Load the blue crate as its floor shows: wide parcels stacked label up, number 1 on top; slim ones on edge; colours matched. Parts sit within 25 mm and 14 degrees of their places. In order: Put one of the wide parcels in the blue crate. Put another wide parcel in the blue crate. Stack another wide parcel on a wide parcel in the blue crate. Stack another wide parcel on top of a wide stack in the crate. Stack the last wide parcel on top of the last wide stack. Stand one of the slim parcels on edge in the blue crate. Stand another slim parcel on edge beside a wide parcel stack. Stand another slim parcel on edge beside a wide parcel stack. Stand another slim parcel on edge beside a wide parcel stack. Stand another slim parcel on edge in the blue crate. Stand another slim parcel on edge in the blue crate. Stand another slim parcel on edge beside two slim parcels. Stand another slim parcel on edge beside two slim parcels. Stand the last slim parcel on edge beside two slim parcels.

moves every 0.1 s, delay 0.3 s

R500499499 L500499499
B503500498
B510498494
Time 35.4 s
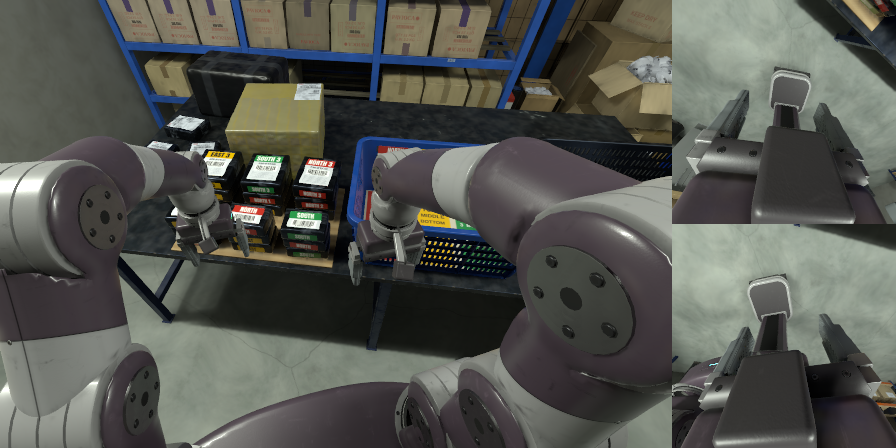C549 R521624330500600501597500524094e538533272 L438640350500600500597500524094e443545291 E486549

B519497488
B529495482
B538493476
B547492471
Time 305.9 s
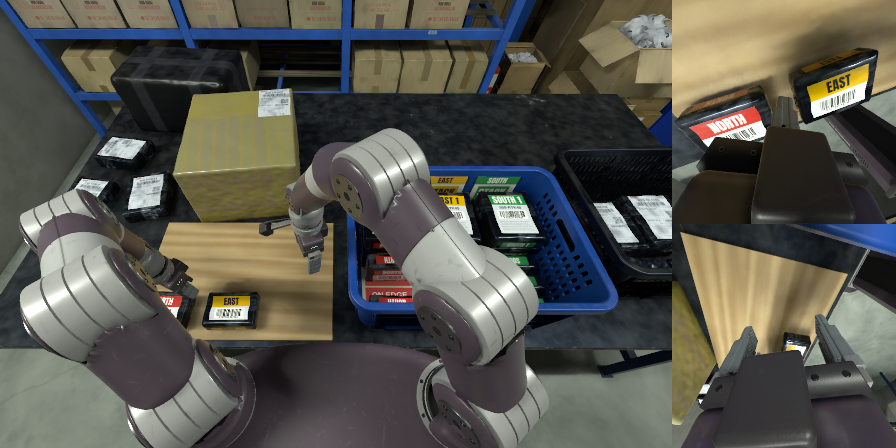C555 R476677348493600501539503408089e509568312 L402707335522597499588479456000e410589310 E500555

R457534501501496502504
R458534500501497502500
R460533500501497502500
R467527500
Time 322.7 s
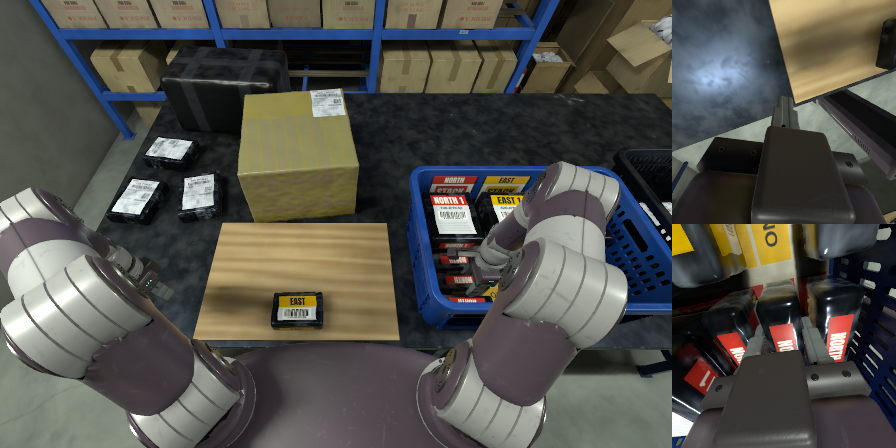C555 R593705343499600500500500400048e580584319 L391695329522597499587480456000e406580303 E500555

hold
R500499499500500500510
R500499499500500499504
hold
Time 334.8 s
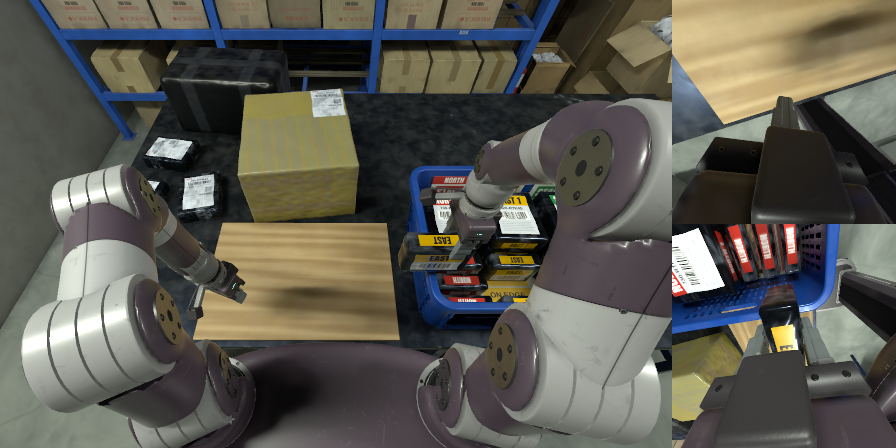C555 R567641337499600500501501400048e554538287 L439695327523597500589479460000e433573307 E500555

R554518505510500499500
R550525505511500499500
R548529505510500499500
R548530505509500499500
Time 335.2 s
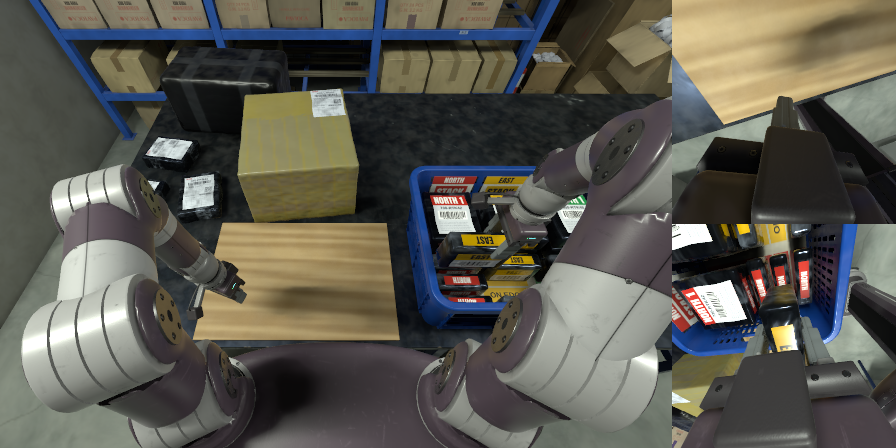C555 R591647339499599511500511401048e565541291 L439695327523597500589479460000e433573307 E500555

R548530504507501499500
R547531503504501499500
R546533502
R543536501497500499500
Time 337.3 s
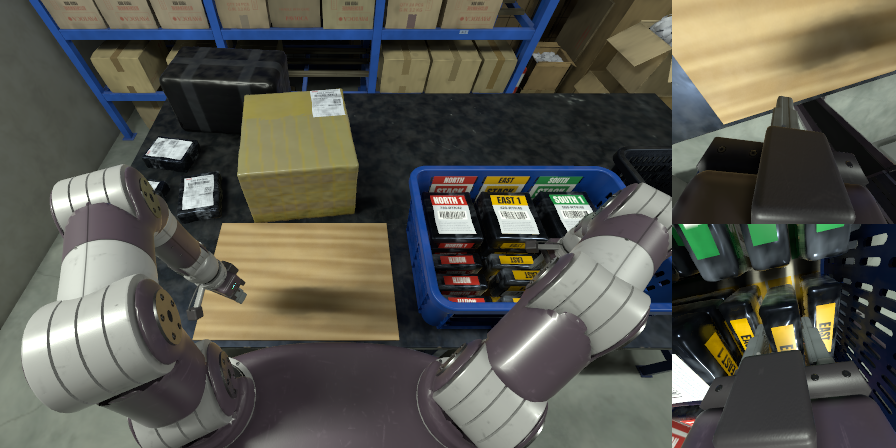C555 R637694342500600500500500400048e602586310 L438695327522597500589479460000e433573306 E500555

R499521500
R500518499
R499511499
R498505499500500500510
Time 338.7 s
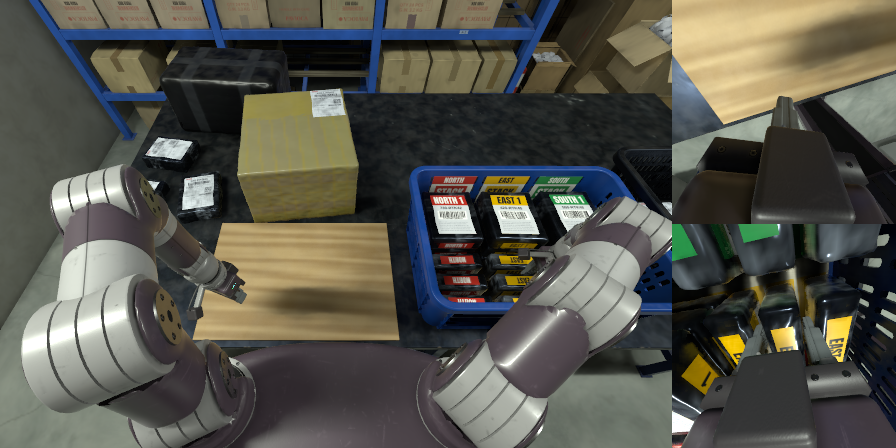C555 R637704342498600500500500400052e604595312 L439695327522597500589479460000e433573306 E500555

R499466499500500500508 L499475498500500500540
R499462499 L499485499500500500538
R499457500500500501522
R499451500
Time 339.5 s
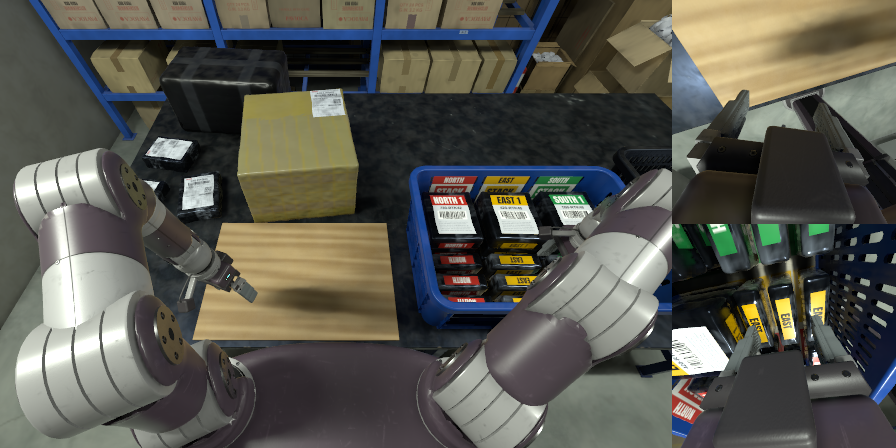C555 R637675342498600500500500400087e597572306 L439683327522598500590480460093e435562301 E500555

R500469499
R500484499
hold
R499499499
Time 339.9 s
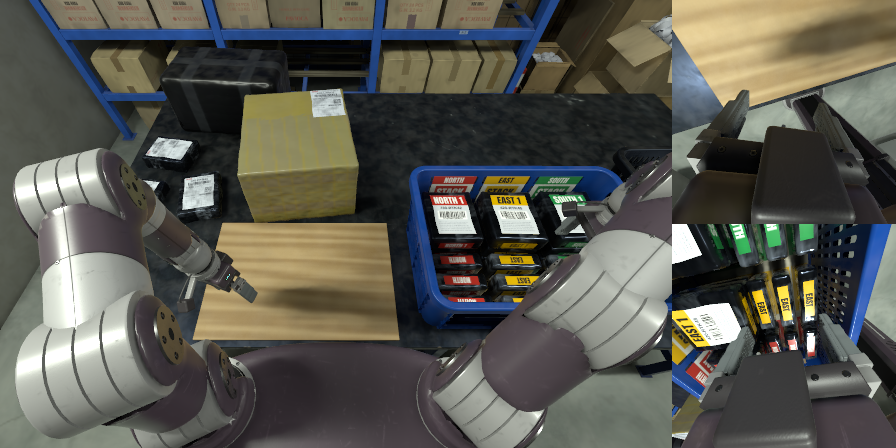C555 R637655342499600500500500400094e593562303 L439683327522598500590480460093e436562302 E500555

R499499499
hold
hold
L498500499
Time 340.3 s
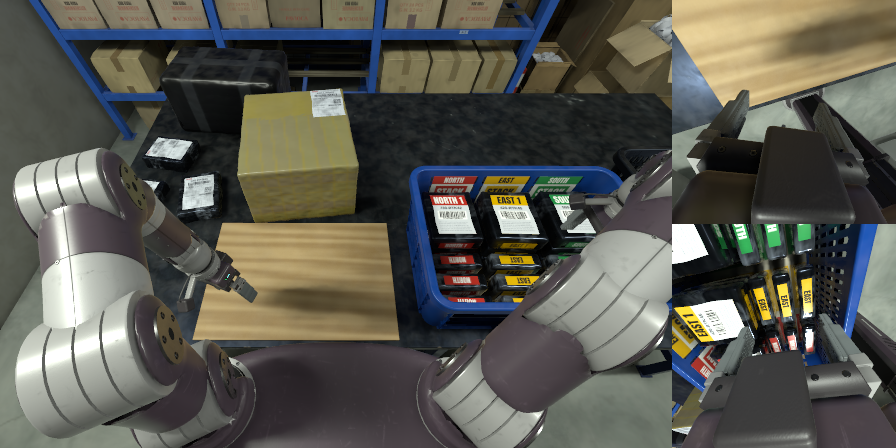C555 R637653342498600500500500400094e593562303 L439683327522598500590480460093e435562301 E500555

hold
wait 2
L499499499
hold
hold
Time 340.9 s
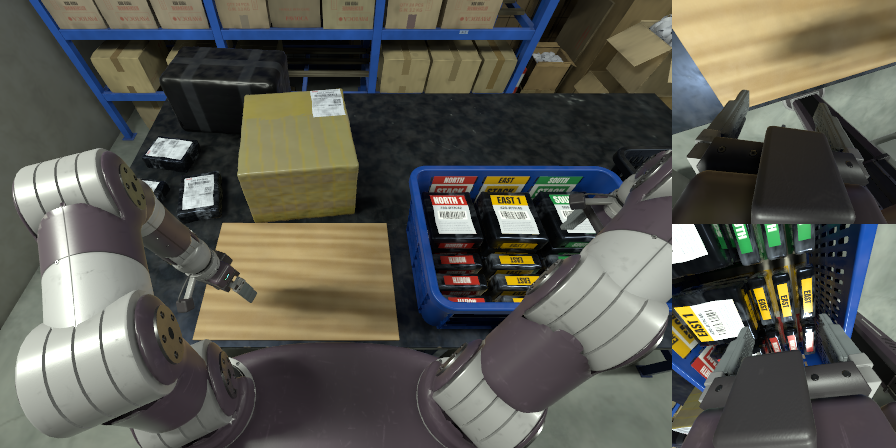C555 R637653342498600500500500400094e593562303 L438683327522598500590480460093e435562301 E500555

hold
hold
hold
hold
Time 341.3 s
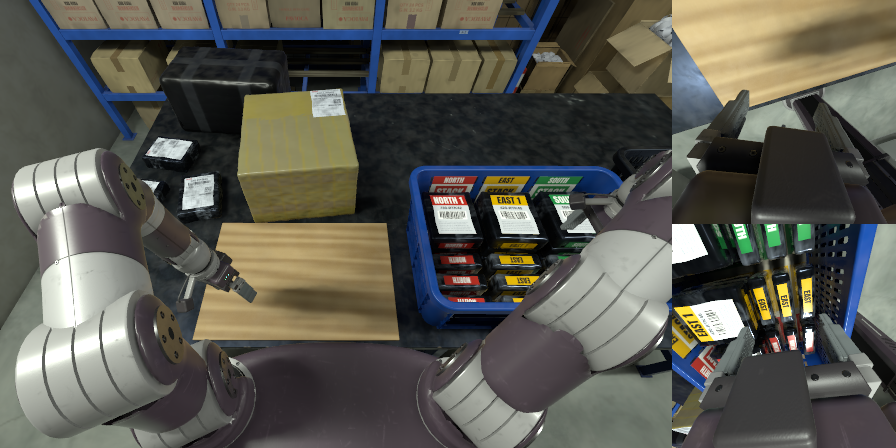C555 R637653342498600500500500400094e593562303 L438683327522598500590480460093e435562302 E500555

hold
hold
hold
hold
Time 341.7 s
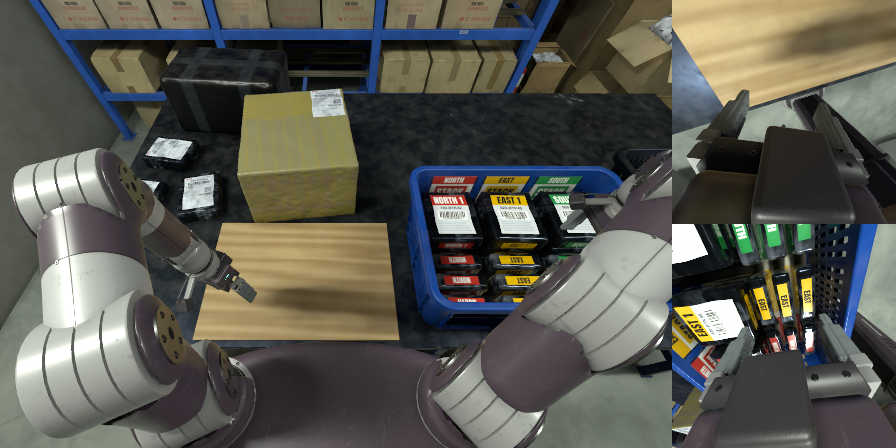C555 R637653342498600500500500400094e593562303 L438683327522598500590480460093e435562302 E500555

done
